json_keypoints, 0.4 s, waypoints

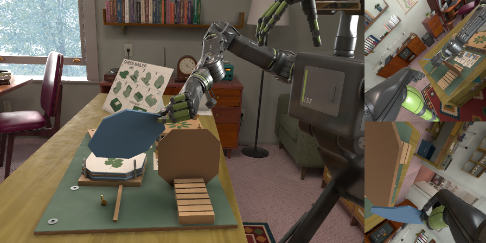R 679 0 253, 93 -20 -32, 11 95 -29, 0, tips 15 39 124, 18 52 125, 6 45 63, -10 42 56, -22 42 51. L 460 203 460, 0 0 -100, -83 56 0, 96, tips 15 12 123, 21 -106 124, 4 -106 125, -13 -107 122, -28 -104 102. Base. Camera 998 764 508, -43 -85 -31, -90 44 2
{"right": {"points": [567.4, 24.5, 290.8, 677.5, -9.2, 255.6, 679.6, 9.8, 249.7], "thumb": [14.7, 39.1, 123.7], "index": [17.5, 52.5, 125.2], "middle": [6.4, 44.7, 63.1], "ring": [-10.1, 41.9, 56.4], "little": [-21.8, 41.7, 51.2]}, "left": {"points": [460.4, 202.8, 579.8, 412.4, 235.8, 459.9, 508.2, 170.4, 459.7], "thumb": [15.0, 12.0, 123.1], "index": [21.1, -105.6, 124.2], "middle": [4.0, -106.2, 125.3], "ring": [-12.5, -106.9, 121.5], "little": [-28.1, -104.4, 102.2]}, "base": [0.0, 0.0, 0.000]}

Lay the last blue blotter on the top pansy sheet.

{"right": {"points": [557.9, -29.5, 273.4, 673.4, -51.9, 247.6, 672.3, -35.5, 236.2], "thumb": [19.4, 62.1, 113.7], "index": [20.4, 30.8, 114.3], "middle": [6.4, 44.1, 63.7], "ring": [-10.1, 42.4, 56.0], "little": [-21.4, 41.6, 51.1]}, "left": {"points": [461.0, 203.2, 579.5, 412.9, 236.3, 459.7, 508.7, 170.9, 459.3]}}
